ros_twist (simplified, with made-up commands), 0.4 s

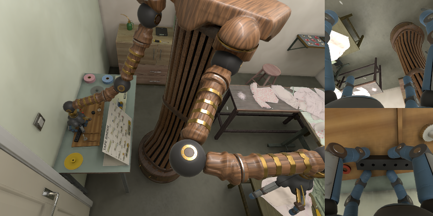R 600 -463 28, 0 0 -100, 100 -5 0, 58, tips 0 -39 179, 38 0 179, 0 39 179, -39 0 178. L 218 691 601, 0 0 -100, 94 -34 0, 195, tips 0 110 179, 110 0 179, 0 -110 179, -110 0 179. Base. Camera 734 451 1339, -48 -38 -79, -71 70 10

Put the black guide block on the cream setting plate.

right_twist: {linear: {x: 0.000, y: 0.000, z: -0.001}, angular: {x: 0.00, y: 0.00, z: 0.00}}
right_gripper: {position: 0.048}
right_thumb: {thumb_x: 0.000, thumb_y: 0.013, thumb_z: 0.000}
right_index: {index_x: -0.013, index_y: 0.000, index_z: 0.000}
right_middle: {middle_x: 0.000, middle_y: -0.015, middle_z: 0.000}
right_ring: {ring_x: 0.010, ring_y: 0.000, ring_z: 0.000}
left_twist: {linear: {x: 0.000, y: 0.001, z: 0.000}, angular: {x: 0.00, y: 0.00, z: 0.00}}
left_gripper: {position: 0.195}
left_thumb: {thumb_x: 0.000, thumb_y: 0.000, thumb_z: 0.000}
left_index: {index_x: 0.000, index_y: 0.000, index_z: 0.000}
left_middle: {middle_x: 0.000, middle_y: 0.000, middle_z: 0.000}
left_ring: {ring_x: 0.000, ring_y: 0.000, ring_z: 0.000}
cmd_vel: {linear: {x: 0.000, y: 0.000}, angular: {z: 0.000}}
